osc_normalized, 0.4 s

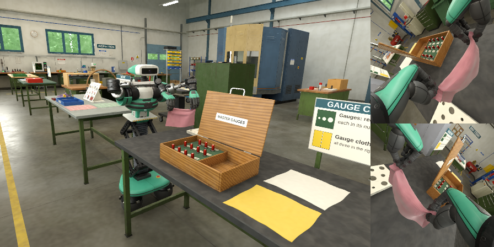R 570 -64 242, 6 2 -100, 97 23 6, 0, tips 16 32 124, 21 46 124, 6 44 124, -13 47 122, -27 49 109. L 616 106 243, 6 2 -100, -81 59 -4, 0, tips 14 -38 122, 21 -43 123, 3 -46 125, -13 -47 122, -28 -49 110. Base. Camera 1952 -1082 573, -74 62 -25, 64 77 3

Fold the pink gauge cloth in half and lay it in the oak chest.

[-0.128, 0.085, 0.056, -0.007, 0.021, -0.196, 1.00, 0.000, 0.000, 0.000, 0.000, 0.000, 0.000, 0.000, 0.000, 0.000, 0.000, 0.000, 0.000, 0.000, 0.000, 0.000, 0.063, 0.014, 0.060, 0.058, 0.001, -0.297, 1.00, 0.000, 0.000, 0.000, 0.000, 0.000, 0.000, 0.000, 0.000, 0.000, 0.000, 0.000, 0.000, 0.000, 0.000, 0.000, 0.000, 0.000, 0.000]
